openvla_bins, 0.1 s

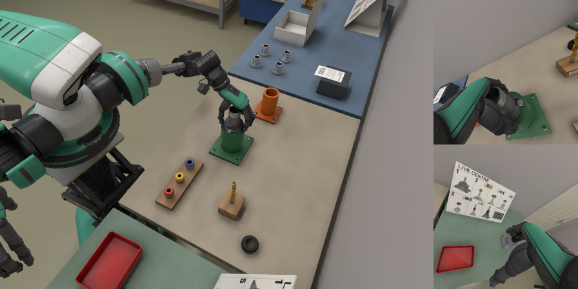R -340 149 484, -2 63 77, 54 65 -52, 96, tips 15 -12 123, 21 106 124, 4 106 125, -13 107 122, -28 104 102. L 58 -72 965, -5 72 69, -96 -22 16, 68, tips 15 -5 124, 24 -89 126, 7 -89 125, -10 -40 66, -21 -39 59. Base. Camera 1708, 1 -63 -78

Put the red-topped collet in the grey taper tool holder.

128 128 128 128 128 128 255 128 128 128 128 128 128 128 128 128 128 128 128 128 128 128 128 121 120 129 129 129 181 128 128 128 128 128 128 128 128 128 128 128 128 128 128 128 128 128 128
